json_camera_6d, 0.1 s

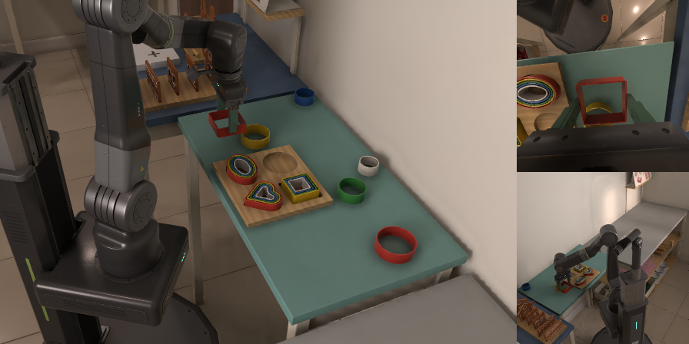R -81 -138 1418, -5 76 65, -38 -61 69, 77. Base. Camera 877, 4 -77 -64
{"arm": {"position": [-0.081, -0.138, 1.418], "rotation": [-0.924, 0.213, -0.318, -0.380, -0.611, 0.695], "gripper": 0.077}, "base": [0.000, 0.000, 0.000]}

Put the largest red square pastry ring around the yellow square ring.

{"arm": {"position": [-0.046, -0.117, 1.387], "rotation": [-0.924, 0.215, -0.317, -0.381, -0.604, 0.700], "gripper": 0.069}, "base": [0.000, 0.000, 0.000]}
